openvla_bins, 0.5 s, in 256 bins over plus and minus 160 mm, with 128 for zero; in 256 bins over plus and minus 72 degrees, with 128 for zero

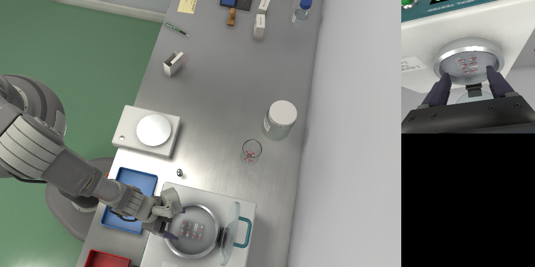R -74 276 1103, 52 46 72, 24 -89 39, 72. Camera 1319, 1 -40 -92

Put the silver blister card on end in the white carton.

128 128 128 128 128 128 187
